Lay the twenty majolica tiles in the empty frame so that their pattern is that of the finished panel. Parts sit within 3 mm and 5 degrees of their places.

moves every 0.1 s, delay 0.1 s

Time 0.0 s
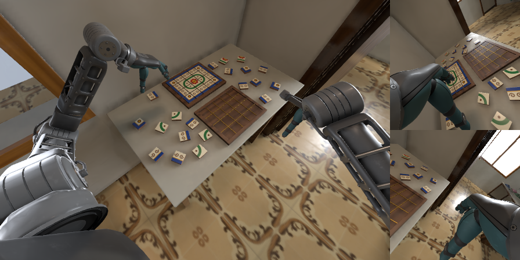C559 R583608321500600500575500567096t515488623i521606624m504606625r487607622e584570215 L459607368500600499425499434096t515512623i521394624m504394625r487393622e384612309 E548560

hold
R500497500 L500498500
R500491500e500491500 L500491500e500491500
R500483500e500483500 L500483500e500482500
R500477501e500478500 L500476501e500478501
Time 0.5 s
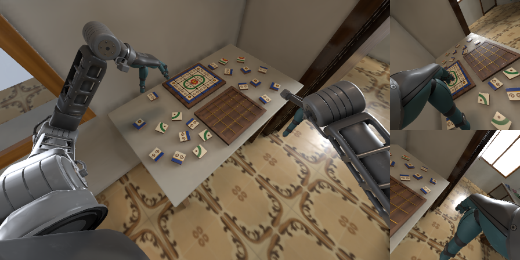C559 R583608321500600500575500567096t515488623i521606624m504606625r487607622e584571215 L459606368500600499425499434096t515512623i521394624m504394625r487393622e384613309 E548560

R500475500e500477500 L500475500e501477503
R500477500e500478500 L500477500e500479501
R500480500e500480500 L500480500e500480500
R500481500e500480500 L500481500e500480500
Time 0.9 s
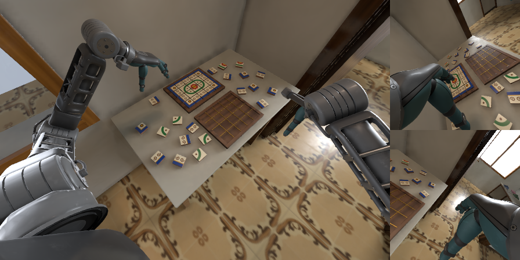C559 R583607321500600500575500567096t515488623i521606624m504606625r487607622e584570215 L459605368500600499425499434096t515512623i521394624m504394625r487393622e385613310 E548560

R499481500e500481500 L500481500e500480499
R500482500e500481500 L500483500e500481498
R500488500e500484500 L500488500e500485496
Le500493498
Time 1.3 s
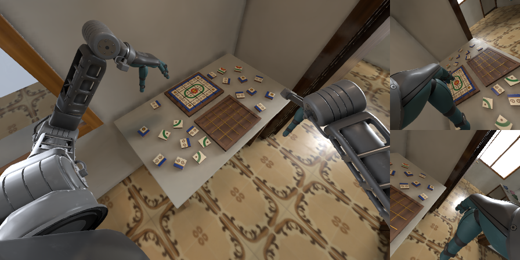C559 R583607321500600500575500567096t515488623i521606624m504606625r487607622e584571215 L459606368500600499425499434096t515512623i521394624m504394625r487393622e384613309 E548560

hold
hold
hold
hold
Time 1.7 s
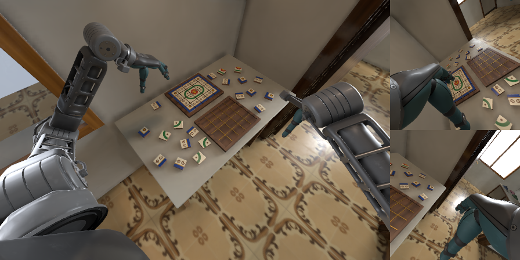C559 R583608321500600500575500567096t515488623i521606624m504606625r487607622e584570215 L459607368500600499425499434096t515512623i521394624m504394625r487393622e384612309 E548560

B500500501
B502500505
B505500511
B508500519
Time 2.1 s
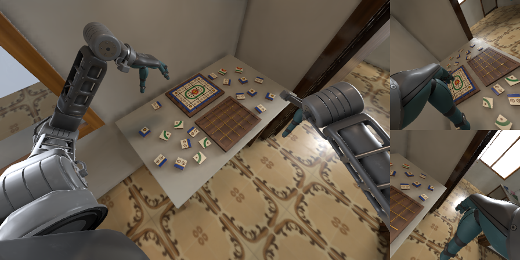C559 R583608321500600500575500567096t515488623i521606624m504606625r487607622e584570214 L459607368500600499425499434096t515512623i521394624m504394625r487393622e385612309 E548560

B512500526
L500500500 B515499533
B518499539
B521499546
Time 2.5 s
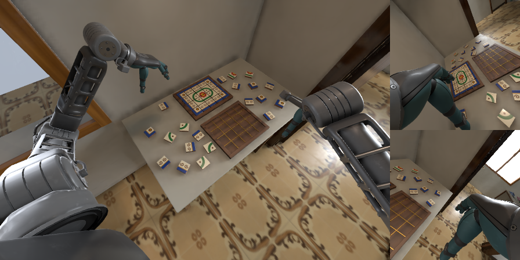C559 R583608321500600500575500567096t515488623i521606624m504606625r487607622e583570212 L459607368500600499425499434096t515512623i521394624m504394625r487393622e385613309 E548560

B524497552
B528495557
B531494562
B533492567
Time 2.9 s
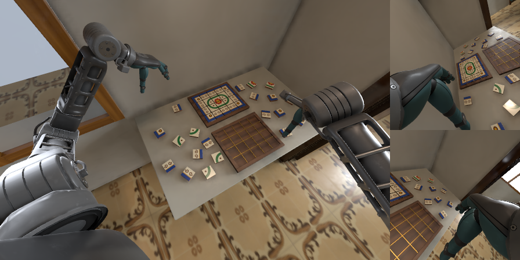C559 R583609321500600500575500567096t515488623i521606624m504606625r487607622e582570211 L459607368500600499425499434096t515512623i521394624m504394625r487393622e385613310 E548560

B535490571
B538487575
B539483578
R501499500 B540480580
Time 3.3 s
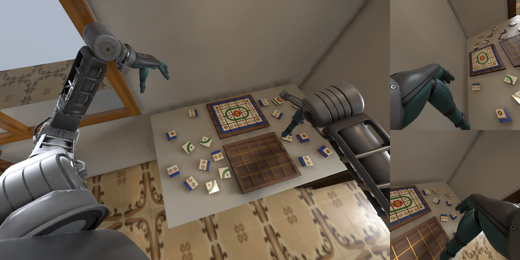C559 R583608321500600500575500567096t515488623i521606624m504606625r487607622e584570215 L459607368500600499425500434096t515512623i521394624m504394625r487393622e384613309 E548560

B540478581
B539475583
B537472584
B535470583
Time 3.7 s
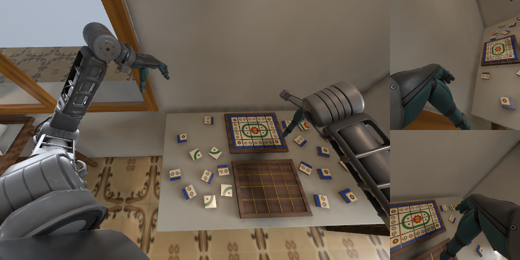C559 R583608321500600500575500567096t515488623i521606624m504606625r487607622e581570211 L459607368500600499425500434096t515512623i521394624m504394625r487393622e385613311 E548560

B533469582
B531467581
B527466580
B523466577
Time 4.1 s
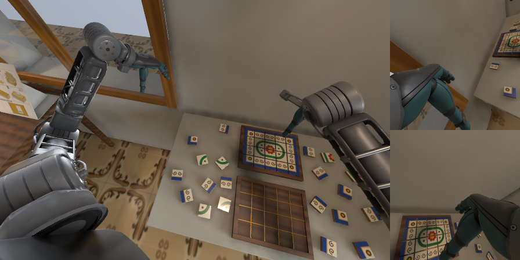C559 R583608321500600500575500567096t515488623i521606624m504606625r487607622e581570212 L459607368500600499425500434096t515512623i521394624m504394625r487393622e385613312 E548560

B520468573
B518469570
B514470566
B511472561
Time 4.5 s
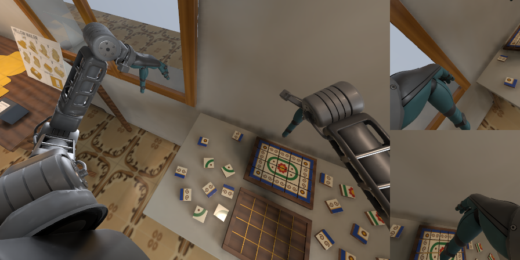C559 R583608321500600500575500567096t515488623i521606624m504606625r487607622e582570212 L459607368500600499425500434096t515512623i521394624m504394625r487393622e385613312 E548560

B509476555
B507479549
B505481543
B503484538
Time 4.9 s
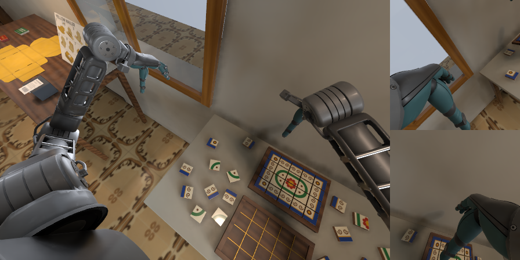C559 R583608321500600500575500567096t515488623i521606624m504606625r487607622e583570213 L459607368500600499425500434096t515512623i521394624m504394625r487393622e385613311 E548560

B502487531
B502490524
B501493516
B500496509
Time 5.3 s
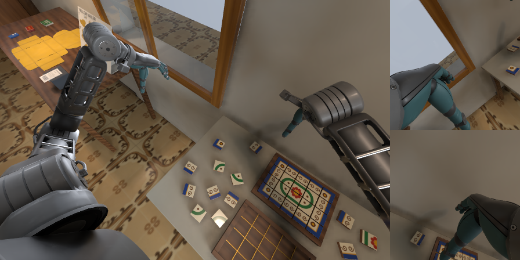C559 R583608321500600500575500567096t515488623i521606624m504606625r487607622e583570214 L459607368500600499425500434096t515512623i521394624m504394625r487393622e385613310 E548560

hold
hold
hold
hold
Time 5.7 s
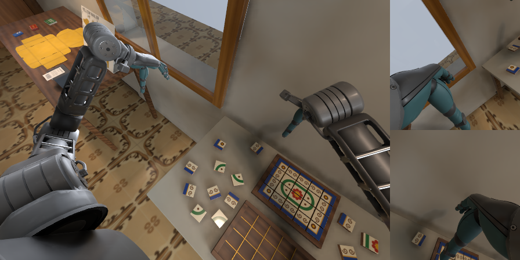C559 R583608321500600500575500567096t515488623i521606624m504606625r487607622e584570214 L459607368500600499425499434096t515512623i521394624m504394625r487393622e384613309 E548560

hold
hold
hold
E488501
E464504
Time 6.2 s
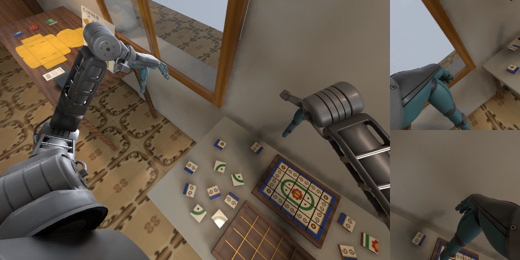C559 R583608321500600500575500567096t515488623i521606624m504606625r487607622e584570215 L459607368500600499425499434096t515512623i521394624m504394625r487393622e384612309 E548560

E431508
E399511
E373514
E358515
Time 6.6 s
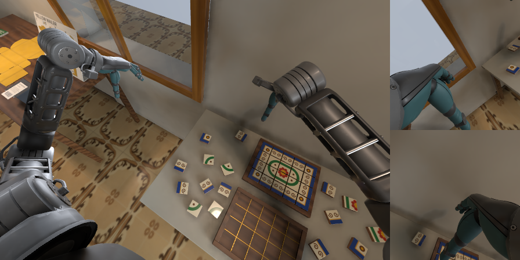C561 R560608339500600500557500583096t515488623i521606624m504606625r487607622e586570236 L429606355500600499443499418096t515512623i521394624m504394625r487393622e370612280 E534561

E354516
E362515
E382513
E412510
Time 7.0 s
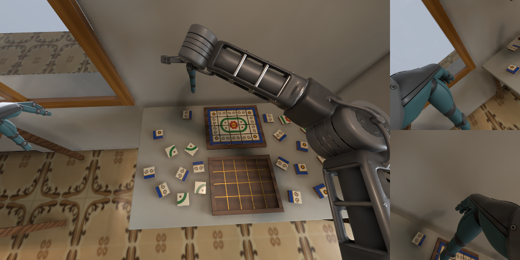C565 R488607357499600500498500600096t515488623i521606624m504606625r487607622e569569288 L372605294500600499501499400096t515512623i521394624m504394625r487393622e368611199 E499565

E447506
hold
hold
hold
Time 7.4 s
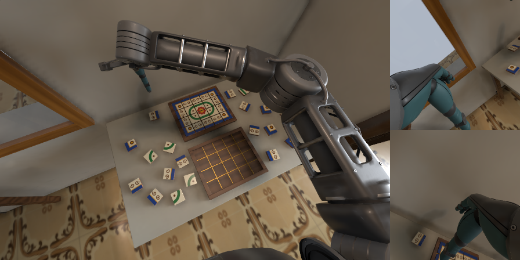C567 R453606349499600500468500595096t515488623i521606624m504606625r487607622e551568308 L361605254501600499531499405096t515512623i521394624m504394625r487393622e385611162 E482567

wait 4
Lr500502500
Li501500500m501500500r500520501
Li502500500r501551487
Li502500500m502500500r502562458
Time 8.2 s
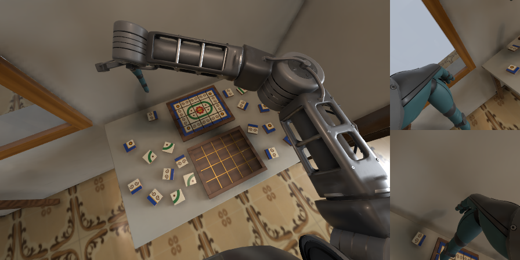C567 R451606349499600500467500595096t515488623i521606624m504606625r487607622e550568308 L361605253501600499532499405096t515512623i521394624m504394625r487399622e386611161 E481567

Lr502542447
Lr502515463
Lr501500484
Lr500500494
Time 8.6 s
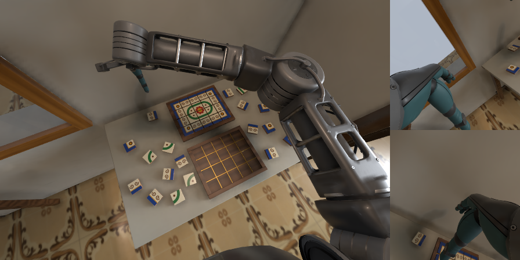C567 R451606349499600500467500595096t515488623i521606624m504606625r487607622e550568308 L361605253501600499532499405096t515512623i523394624m506394625r490460572e386611161 E481567

hold
Rr500499500
Ri501500500m501500500r500480501
Ri502500500m502500500r501448487
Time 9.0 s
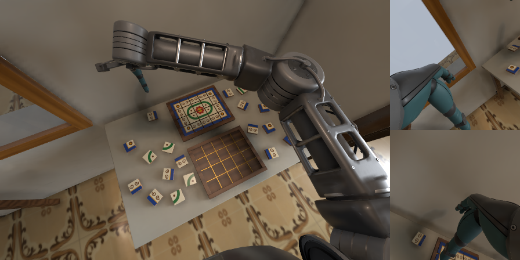C567 R451606349499600500467500595096t515488623i521606624m504606625r487606622e550568308 L361605253501600499532499405096t515512623i523394624m506394625r490460566e386611161 E481567

Ri502500500r502438457
Rr502459447
Rr502486461
Rr501498487
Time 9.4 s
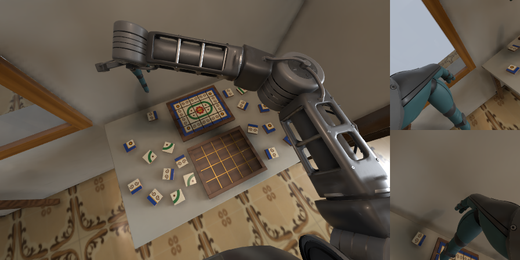C567 R451606349499600500467500595096t515488623i523606624m506606625r489541583e550568308 L361605253501600499532499405096t515512623i523394624m506394625r490460566e386611161 E481567

Rr500500495
hold
hold
R500502499499500501500
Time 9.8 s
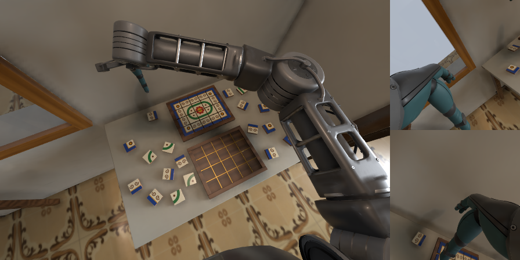C567 R451606349499600500467500595096t515488623i523606624m506606625r490540567e550568308 L361605253501600499532499405096t515512623i523394624m506394625r490460566e386611161 E481567

R501504498497499501500
R502506496495499502500e506501501
R502507495494499502500e507499501
R502509494493499503500e508501501
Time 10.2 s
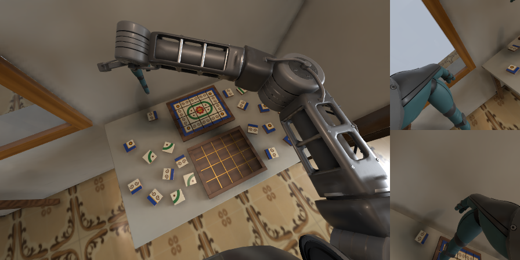C567 R452608347498600496466503594096t515488623i523606624m506606625r490540566e551569308 L361605253501600500532499405096t515512623i523394624m506394625r490460566e386611161 E481567

R503510493491499504500e508501502
R504511491489499505500e511501502
R504511489488500506500e512503502
R504510487487500507500e513503502
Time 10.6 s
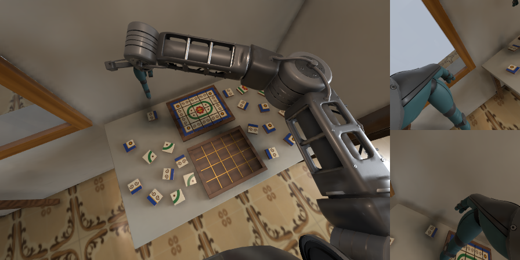C567 R453612344492598482465514592096t515488623i523606624m506606625r490540566e555569309 L361605253501600499532499405096t515512623i523394624m506394625r490460566e386611161 E481567

R505512486486500507500e516506501
R506510485484500508500e518503501
R505509484482501509500e517502501
R506507484481502510500e520506500
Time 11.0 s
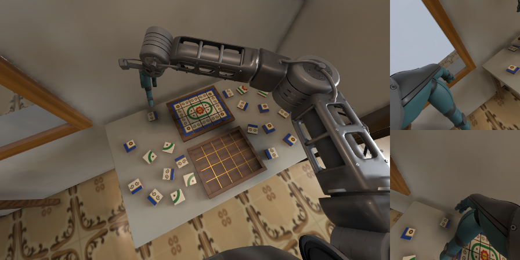C567 R454617337481591462462529588096t515488623i523606624m506606625r490540566e562571310 L360605253500600500532499405096t515512623i523394624m506394625r490460566e386611161 E481567

R506503484481504512500e522504500
R506501485480505512500e523504499
R507498486478506512500e523506498
R508494488477508513500e523505498
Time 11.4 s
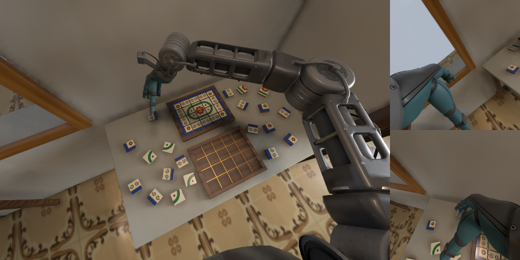C567 R456618329465572440460547579096t515488623i523606624m506606625r490540566e570573310 L361605253501600499532499405096t515512623i523394624m506394625r490460566e386611161 E481567

R508492491477510514500e525504497
R509490496476512514500e525505496
R511487500475514514500e526504495
R513485506475516515500e526505494
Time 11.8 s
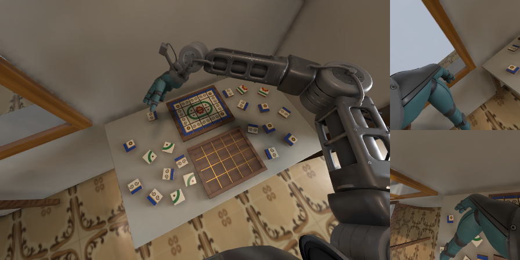C567 R459613324443539427459564565096t515488623i523606624m506606625r490540566e581574308 L361605253501600500532499405096t515512623i523394624m506394625r490460566e386611161 E481567

R515485511474517514500e528504492
R517486517474519514500e527506491
R520488523474521513500e529505489
R525491528473523512500e527504489
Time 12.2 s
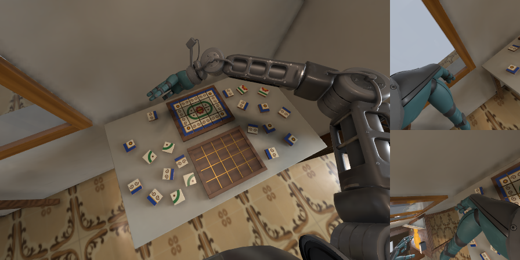C567 R464605330421497438459577549096t515488623i523606624m506606625r490540566e593576305 L361605253501600500532499405096t515512623i523394624m506394625r490460566e386611161 E481567

R529495533472525511500e527502488
R534499536472526510500e528502486
R539505538472527509500e527502485
R544512538472527508500e526501484
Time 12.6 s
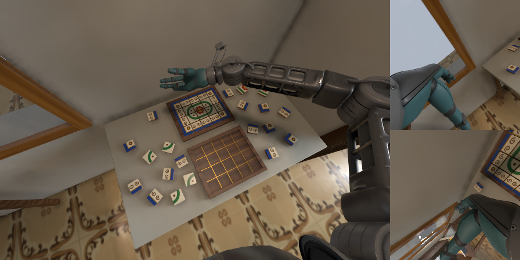C567 R476601345409465479460587530096t515488623i523606624m506606625r490540566e605577299 L361605253501600500532499405096t515512623i523394624m506394625r490460566e386611161 E481567

R549519537471528506500e527500482
R553526533470528505500e525500482
R556532528470528504500e524499481
R559536522470528503500e523500480
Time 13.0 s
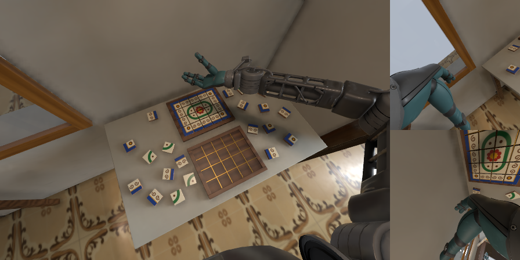C567 R498609363416459535459591507096t515488623i523606624m506606625r490540566e617577292 L361605253501600500532499405096t515512623i523394624m506394625r490460566e386611161 E481567

R561541514470527502500e522498480
R562544506470526502500e520497480
R560544498470525502500e519495480
R558546489469524502500e518497479
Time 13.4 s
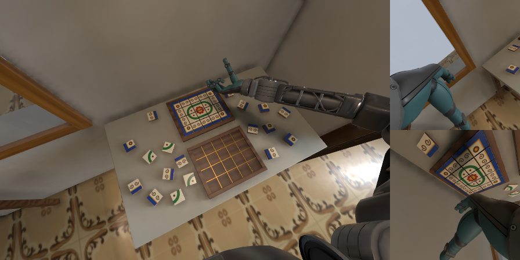C567 R526627372441483579453587484096t515488623i523606624m506606625r490540566e626577283 L361605253501600500532499405096t515512623i523394624m506394625r490460566e386611161 E481567

R555544482469523502500e516497480
R551541477469523503500e514497481
R545536474469523504500
R539531471470522506500
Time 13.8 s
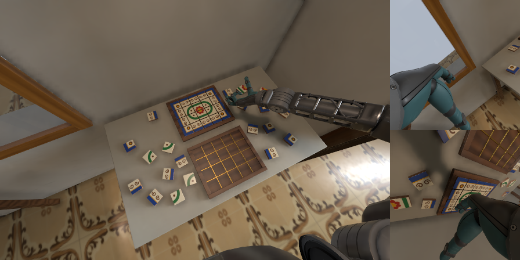C567 R551648365472523593441573465096t515488623i523606624m506606625r490540566e634575274 L361605253501600500532499405096t515512623i523394624m506394625r490460566e386611161 E481567

R534526471471522507500
R528521472471523508500
R522516474472523509500
R517511476474523509500
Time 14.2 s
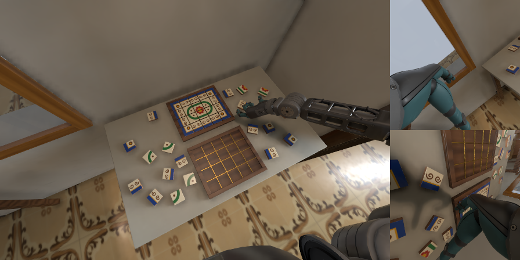C567 R567662351498561579422548461096t515488623i523606624m506606625r490540566e638574267 L361605253501600500532499405096t515512623i523394624m506394625r490460566e386611161 E481567

R513507479476523509500
R509503482477522510500
R506500484478521510500
R503498487480520509500
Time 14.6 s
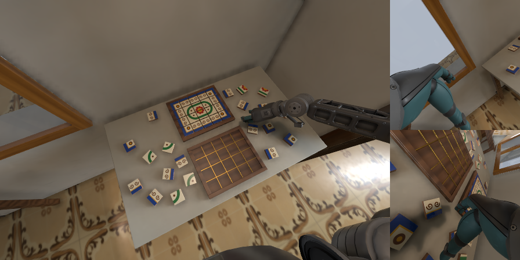C567 R574666341509586550405523478096t515488623i523606624m506606625r490540566e639572264 L361605253501600499532499405096t515512623i523394624m506394625r490460566e386611161 E481567

R501497490482518508500
R500495492484516508500
R499495493486514507500
R498495494488512506500
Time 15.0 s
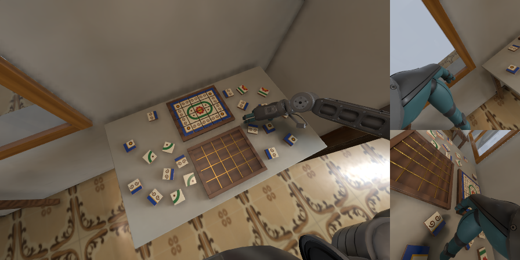C567 R574665335507597522400507501096t515488623i523606624m506606625r490540566e640572263 L361605253501600500532499405096t515512623i523394624m506394625r490460566e386611161 E481567

R498495496490510505500
R499495497492508504500
R499496498493506503500
R499497499496504502500
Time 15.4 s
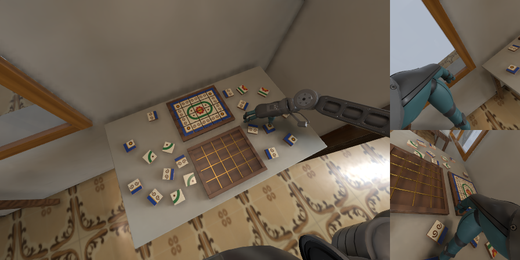C567 R574663332501600505401500516096t515488623i523606624m506606625r490540566e640572263 L361605253501600499532499405096t515512623i523394624m506394625r490460566e386611161 E481567

R499499500498502501500
hold
hold
hold
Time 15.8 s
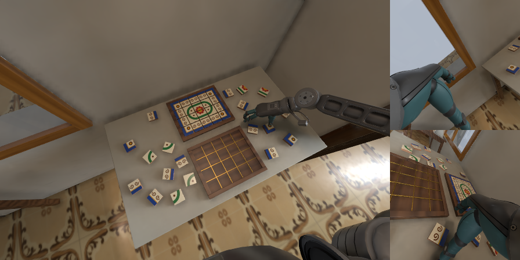C567 R573662331499600501402499520096t515488623i523606624m506606625r490540566e640572263 L361605253501600499532499405096t515512623i523394624m506394625r490460566e386611161 E481567

hold
L501501502
L503503506500499499500
L504505509500499498500e499502505
L505506511500499498500e499503508
L507508514500499497500e498503508
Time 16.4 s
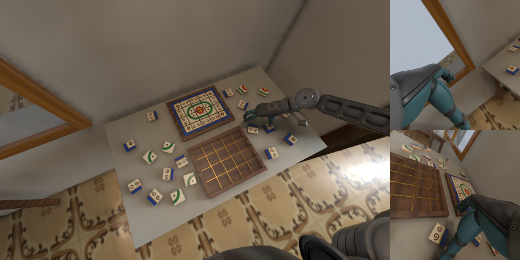C567 R573662331499600501402499520096t515488623i523606624m506606625r490540566e640572263 L362606255502600499532499405096t515512623i523394624m506394625r490460566e385611162 E481567

L509510518500499497500e498503509
L511511520501498497500e498503511
L514512523501498497500e498503512
L516513524500498496500e497503514
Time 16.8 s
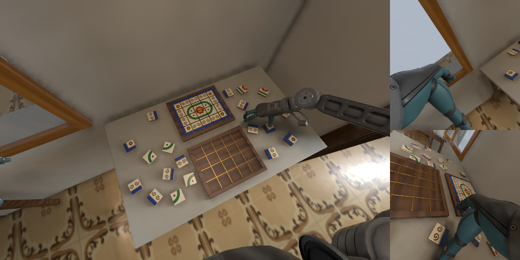C567 R573662331499600501402499520096t515488623i523606624m506606625r490540566e640572263 L366610262506600500534498406096t515512623i523394624m506394625r490460566e385612166 E481567

L517513526500498496500e497503516
L519514528500497496500e497503517
L522516529500497497500
L524517529500498497500
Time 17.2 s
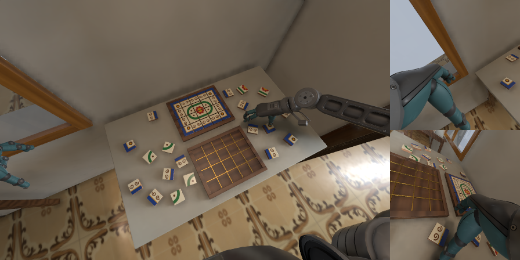C567 R573662331499600501402499520096t515488623i523606624m506606625r490540566e640572263 L374616274512599500538495407096t515512623i523394624m506394625r490460566e383613173 E481567

L525516529500498497500
L527516528500498498500e497499519
L528517527500497498500e496496518
L528518526e496496518
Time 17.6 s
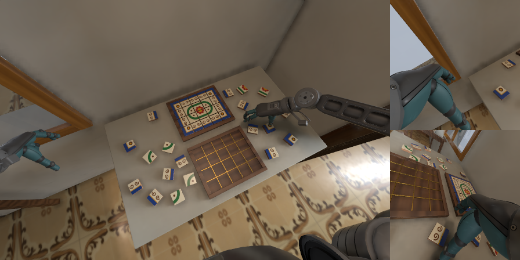C567 R573662331499600501402499520096t515488623i523606624m506606625r490540566e640572263 L385623286516599499540493409096t515512623i523394624m506394625r490460566e382613182 E481567

L529519525500498499500e497497519
L529519523500497500500e497496519
L528519521e497494519
L527519518500498501500e497493518
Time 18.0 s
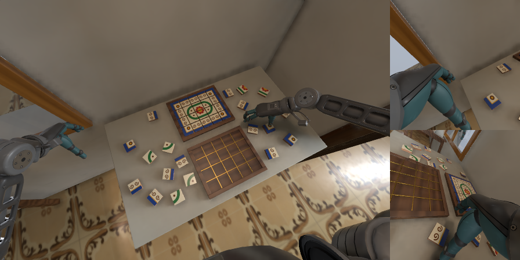C567 R573662331499600501402499520096t515488623i523606624m506606625r490540566e640572263 L397632297517599499544492411096t515512623i523394624m506394625r490460566e380611191 E481567

L525520515500498501500e497493517
L524520513501498502500e497492516
L522520511501498502500e497491515
L519519509501498502500e497490514
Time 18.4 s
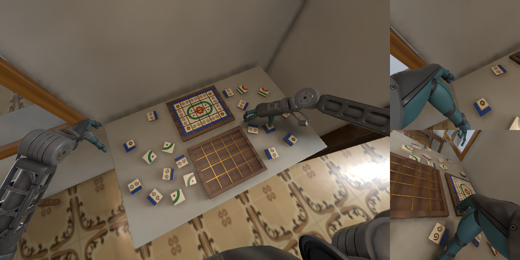C567 R573662331499600501402499520096t515488623i523606624m506606625r490540566e640572263 L408640304514599500547493412096t515512623i523394624m506394625r490460566e379608198 E481567

L516520507501499503500e497490513
L513519505501499503500e497490512
L511518503501499503500e497490511
L509517502501499503500e497490510
